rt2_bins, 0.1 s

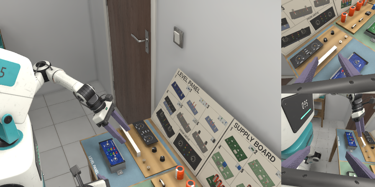R 264 -127 179, -4 79 -61, 100 4 0, 128. L 505 154 89, 51 -32 -80, -53 -85 1, 72. Camera 242 -866 1056, 26 77 -58, 94 -33 -2

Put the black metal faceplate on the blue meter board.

0 128 128 128 128 128 128 0 139 132 127 128 128 105 112
